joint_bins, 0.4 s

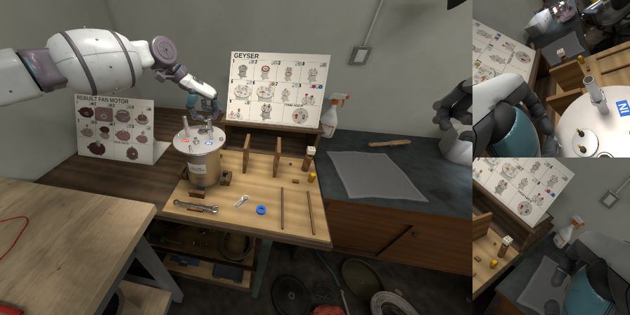R joints 143 80 -94 119 -94 73 -151, 637 -386 371, 0 1 -100, 98 19 0, 11, tips 24 36 133, 26 80 136, 9 54 93. L joints 130 51 -101 83 122 -60 -45, 818 246 251, 0 0 -100, -36 93 0, 1, tips 25 -41 134, 27 -69 135, 9 -56 78. Torso joints 419. Base. Head 11 40. Camera 226 16 581, 76 14 -64, 19 -98 0

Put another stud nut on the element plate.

128 128 128 128 128 128 128 24 128 128 128 128 128 128 128 128 128 127 128 128 128 128 128 128 0 128 127 127 128 128 128 128 128 128 128 128 128 128 128 128
